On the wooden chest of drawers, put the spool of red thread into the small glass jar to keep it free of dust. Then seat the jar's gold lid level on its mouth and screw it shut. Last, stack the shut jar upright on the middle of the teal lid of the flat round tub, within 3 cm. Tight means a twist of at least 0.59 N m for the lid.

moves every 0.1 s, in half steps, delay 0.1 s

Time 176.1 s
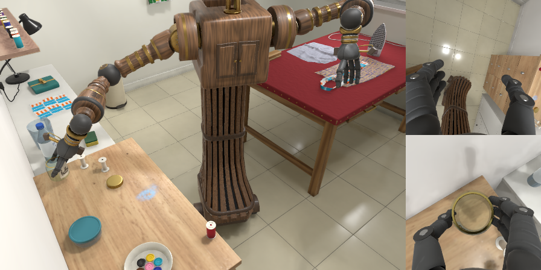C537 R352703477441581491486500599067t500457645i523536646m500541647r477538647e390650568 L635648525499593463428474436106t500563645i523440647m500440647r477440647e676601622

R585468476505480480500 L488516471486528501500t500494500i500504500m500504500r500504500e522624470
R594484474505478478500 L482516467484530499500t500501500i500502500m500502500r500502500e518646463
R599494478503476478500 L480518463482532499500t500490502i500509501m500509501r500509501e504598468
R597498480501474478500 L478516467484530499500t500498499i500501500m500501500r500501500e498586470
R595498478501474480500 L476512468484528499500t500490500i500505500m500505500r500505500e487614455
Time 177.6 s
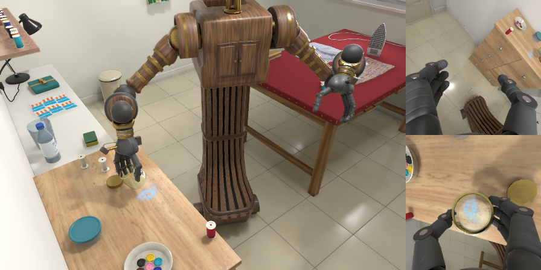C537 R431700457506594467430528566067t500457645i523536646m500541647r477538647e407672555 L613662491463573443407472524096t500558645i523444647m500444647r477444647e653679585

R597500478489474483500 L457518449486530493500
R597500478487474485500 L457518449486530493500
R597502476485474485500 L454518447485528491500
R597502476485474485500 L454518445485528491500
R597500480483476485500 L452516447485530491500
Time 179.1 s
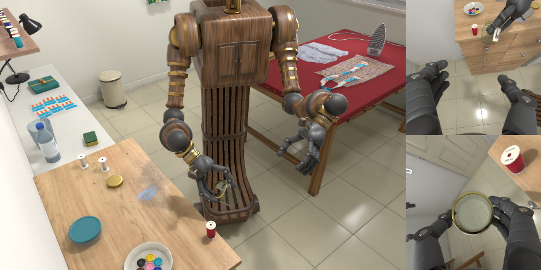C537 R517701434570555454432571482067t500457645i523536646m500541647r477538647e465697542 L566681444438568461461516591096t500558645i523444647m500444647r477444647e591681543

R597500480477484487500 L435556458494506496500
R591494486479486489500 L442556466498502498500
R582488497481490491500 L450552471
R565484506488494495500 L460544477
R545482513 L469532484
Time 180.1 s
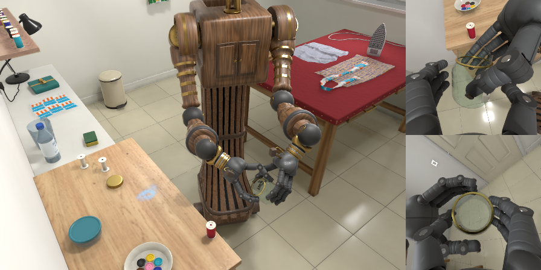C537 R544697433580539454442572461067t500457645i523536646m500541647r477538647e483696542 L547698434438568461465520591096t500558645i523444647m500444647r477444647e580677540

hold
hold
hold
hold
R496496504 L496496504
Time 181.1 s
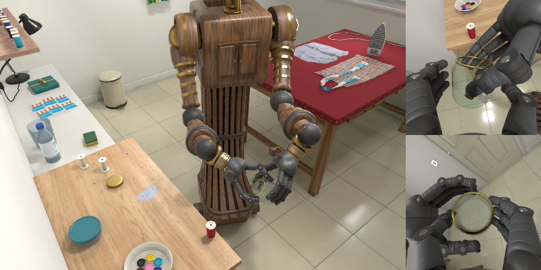C537 R544697433580539454442572461067t500457645i523536646m500541647r477538647e483696542 L547698434438568461465520591096t500558645i523444647m500444647r477444647e580677540

Lt500489500i500509500m500509500r500509500
Lt500487500i500512500m500512500r500512500
Li500511500m500511500r500511500
Li500512500m500512500r500512500
R500496502 L500498504t500496500i500512500m500512500r500507500
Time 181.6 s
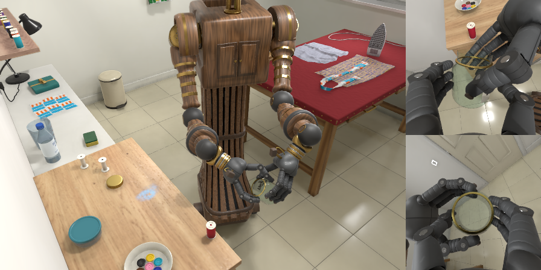C537 R544697434580539454443572461067t500457645i523536646m500541647r477538647e483696542 L548698434438568461464520591073t500546645i523457647m500456647r477455647e580677540

R498498500500500500500 L498500502t500496500i500512500m500499500r500499500
Lt500499500i500499500
Lt500492499i500505499m500506499r500507499
L498500502t500479497i500513498m500515499r500515499
Lt500470494i500519497m500520498r500520498
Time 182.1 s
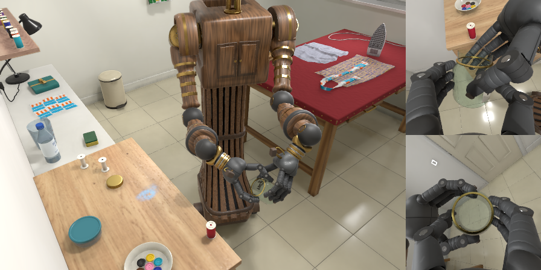C537 R544697433580539454442572461067t500457645i523536646m500541647r477538647e483696542 L547698434438568461465520591068t500543645i523460647m500457647r477457647e580677540

Lr500518498
Lt500467492i500522496m500522497r500521497
L502500502
hold
R502498500t500528494i500488498m500477496r500486498 Li500521496
Rt500525496i500492499m500480497r500490500
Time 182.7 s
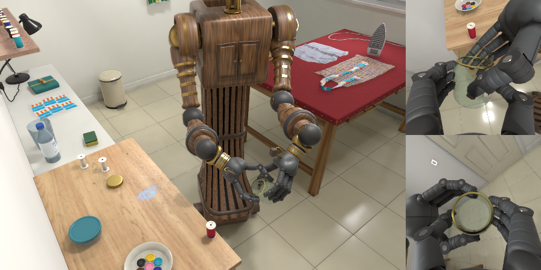C537 R544697433580539454442572461067t500457645i523536646m500541647r477538647e483696542 L548698433438568461465520591067t500543645i523461647m500459647r477459647e580677540

Rt500511502i500511503m500494502r500508503 L498498506
Rt500491505i500542498m500509503r500533500 L498498506
Rt500474502i500558487m500527501r500556487 L500498502
Rt500470499i500546486m500529498r500546486 L502498500
Rt500476497i500531483r500528486
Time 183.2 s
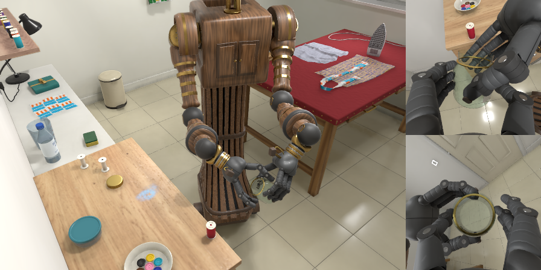C537 R544697433580539454443572461096t500444649i523580643m500558650r477579644e483696542 L547698434438568461465520591067t500543645i523461647m500459647r477459647e580677540

Rr500513491
Rt500493498i500509493r500510492 L500496502
Rm500500499
R485492509t500506499m500491500
R461480517t500510499m500488500 L498498500
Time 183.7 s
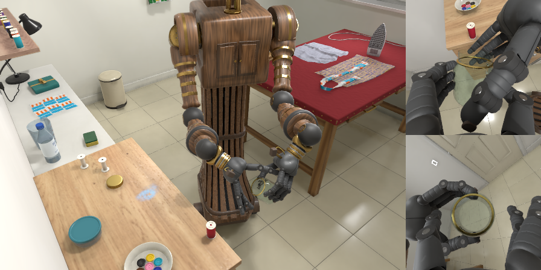C537 R544697433580539454443572461126t500426646i523602630m500573647r477601631e483696542 L548698434438568461465520591067t500543645i523461647m500459647r477459647e580677540

R437470522498500502500t500510499m500488500
R421466525497502508500t500508499m500489500
R415472514493504516500t500507499m500489499 L498498502
R416486497488504525500t500507500m500489500
R425498485484506529500t500507500m500489500
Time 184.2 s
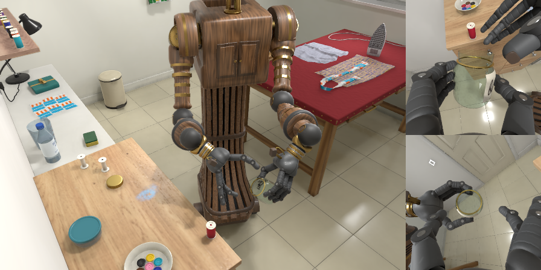C537 R525690438575544451435564459096t500440645i523603629m500554647r477602629e466698544 L548698434438568461464520591067t500543645i523461647m500459647r477459647e580677540

R434506474484508531500t500507500m500495500 L500498500
R442514468484508533500t500508500m500495500
R450516465484508533500t500509500m500495500 L500500500
R454518465484508531500t500509500
R456518467484508531500t500501500m500494500 L500498502
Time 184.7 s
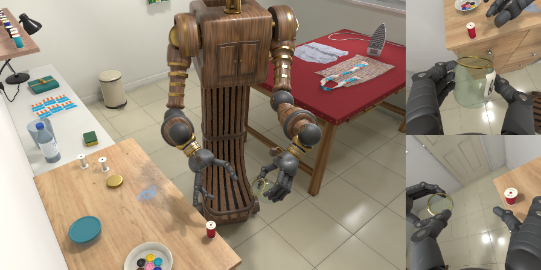C537 R508693431558555440418538457079t500448645i523603629m500545647r477602629e462697543 L547698434438568461465520591067t500543645i523461647m500459647r477459647e580677540

R458518469484506531500t500511500i500497502m500478497r500496503
R462516470484506531500t500502500i500500499m500500499r500501500
R468516474486506527500t500503499i500501499m500505500
R475510480489506521500t500501500m500505501r500502499
R481506489495504512500m500505501
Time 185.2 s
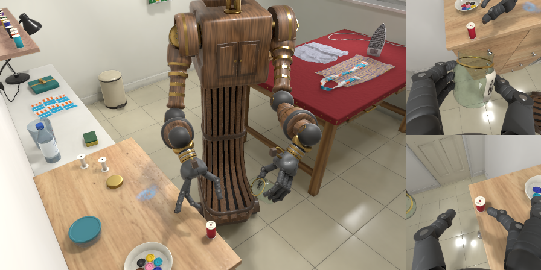C537 R496698421536559428409505459066t500456645i523602629m500539646r477603629e463696542 L547698434438568461465520591067t500543645i523461647m500459647r477459647e580677540

R492500499t500501500 L500496504
hold
hold
R506500498
hold
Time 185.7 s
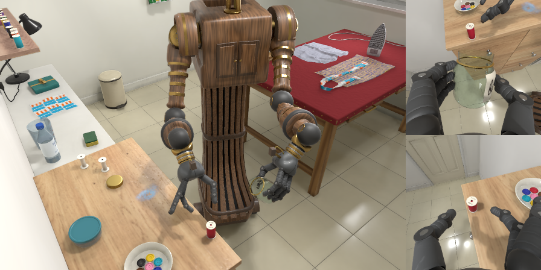C537 R494699420533559426408501460067t500457645i523603629m500541647r477602630e463696542 L547698434438568461465520591067t500543645i523461647m500459647r477459647e580677540

R504500500498500500500t500505500m500495500
R510508493t500503500m500498500
R517518483t500509499i500497503m500486498r500499501
R518528475t500503500i500500501m500496500r500501499
R514536473t500505500m500495500
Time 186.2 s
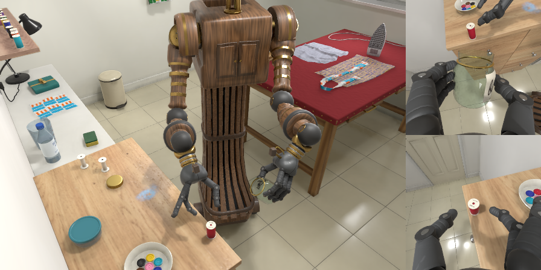C537 R497702416533559426409501459055t500462645i523602630m500534646r477602630e467695540 L547698434438568461465520591067t500543645i523461647m500459647r477459647e580677540

R512536473t500502500m500499500r500501499
R510534473t500514497i500499501m500479495r500499501 L500498500
R507530478t500504500i500501499m500498500r500501499 L500498500
R505522484t500511498i500499500m500486497r500499500
Rt500497501i500501499m500509502r500502498
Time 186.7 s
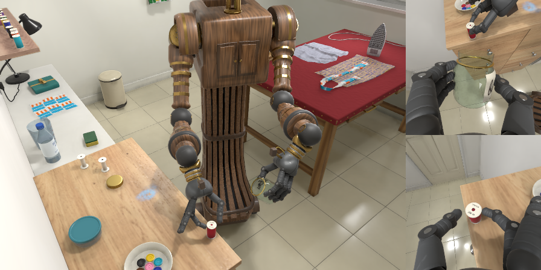C537 R500711409533559426409500460036t500470644i523601630m500524645r477601631e470693536 L547698434438568461465520591067t500543645i523461647m500459647r477459647e580677540

Ri500503497r500503497 L500498502
R500498502i500504496r500504496
R502500502r500504496
Rt500505500i500503498m500495500r500503497
Rt500512500m500488500r500503497
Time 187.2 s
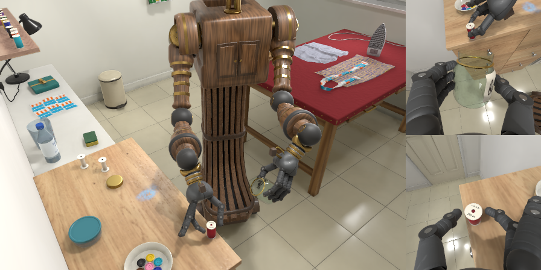C537 R501712409533559426408500460045t500468645i523600632m500530646r477600632e471693536 L547698434438568461465520591067t500543645i523461647m500459647r477459647e580677540

R500498500
Rt500512500m500488500
Rt500501500m500499500
Rt500504498i500498502m500491496r500502498
R498498502t500508496i500494505m500483493r500499501
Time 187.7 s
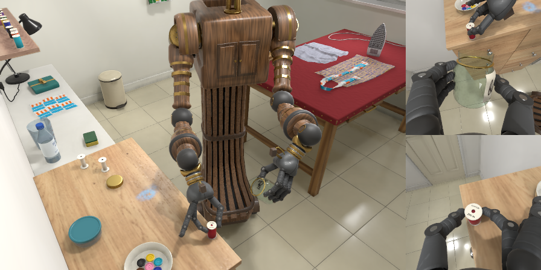C537 R501712408533559426409500460028t500477646i523602629m500522648r477599632e471693536 L547698434438568461465520591067t500543645i523461647m500459647r477459647e580677540

R498498504t500512495m500480492r500496503 L500496502
R500498502i500494505r500494504
R504500498t500513496i500494505r500494504
Ri500493505r500493504 L502500500
Ri500493505m500481493r500493504
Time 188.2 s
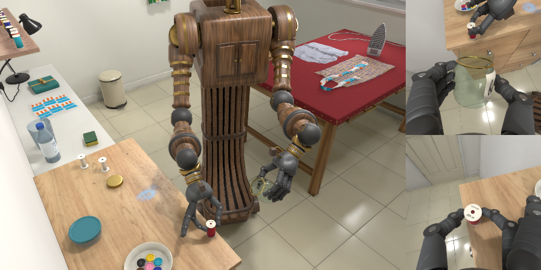C537 R501713409533559426409500460026t500477644i523595636m500520646r477592638e471693536 L547698434438568461465520591067t500543645i523461647m500459647r477459647e580677540

Ri500494504r500493504
R498492500i500494504r500493504
R499478492r500493504
R501462486r500493503
R507444486504502494500
